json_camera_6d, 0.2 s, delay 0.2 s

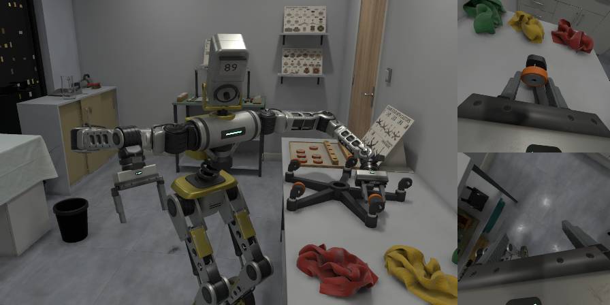R -229 162 961, 23 97 0, -79 19 -58, 110. L 525 171 1277, -12 74 -66, -99 -5 13, 49. Base. Camera 634, 0 -95 -31
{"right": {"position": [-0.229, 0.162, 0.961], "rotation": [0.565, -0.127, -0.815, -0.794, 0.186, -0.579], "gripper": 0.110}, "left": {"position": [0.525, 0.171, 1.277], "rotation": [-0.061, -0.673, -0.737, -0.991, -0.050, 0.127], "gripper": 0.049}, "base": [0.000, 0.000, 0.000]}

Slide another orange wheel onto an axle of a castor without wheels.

{"right": {"position": [-0.229, 0.162, 0.961], "rotation": [0.565, -0.128, -0.815, -0.793, 0.186, -0.580], "gripper": 0.110}, "left": {"position": [0.529, 0.170, 1.273], "rotation": [-0.061, -0.673, -0.738, -0.991, -0.051, 0.127], "gripper": 0.039}, "base": [0.000, 0.000, 0.000]}
